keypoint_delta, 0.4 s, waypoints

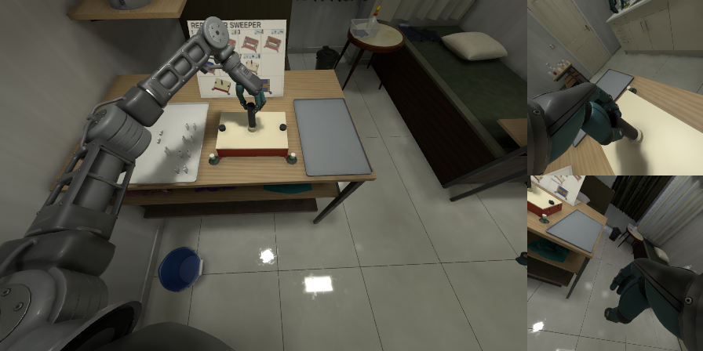R 498 367 -10, 0 100 0, 20 0 98, 36, tips 15 21 124, 24 72 126, 6 72 125, -10 41 66. L -46 437 516, 0 100 1, -94 0 33, 20, tips 15 -30 124, 24 -64 125, 6 -64 125, -10 -42 56. Base. Head 29 61. Camera 1443, 0 88 48, 100 0 0

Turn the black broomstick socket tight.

R500500500499500495501500504t500499500i500500500m500501500r500500500 L500500499517499498485499501t501477492i497512496m500510496r500500500 B500500500
